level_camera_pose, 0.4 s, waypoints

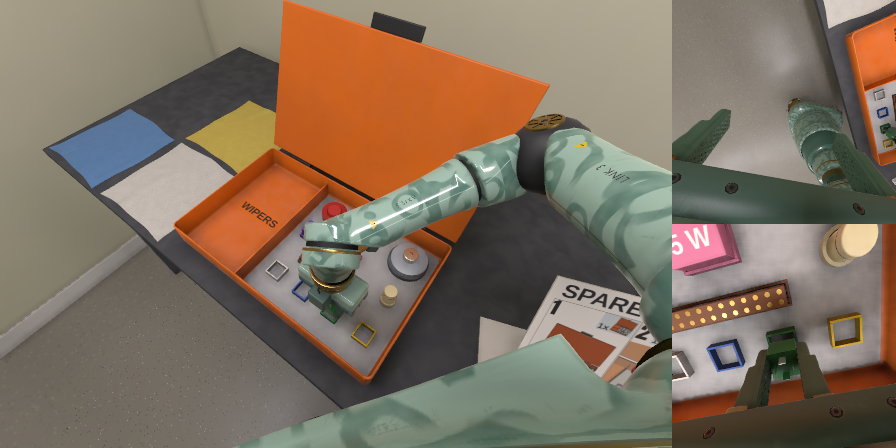R -5 567 221, 0 100 0, 80 0 -60, 27. L -463 218 193, 0 100 0, 96 0 30, 110. Base. Head -17 54. Camera 619, 0 81 58, 100 0 0
R499642305500600500580500440027 L384554298500600500596500530110 B500500500 E500500

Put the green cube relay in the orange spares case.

R499643305500600500580500440023 E501500
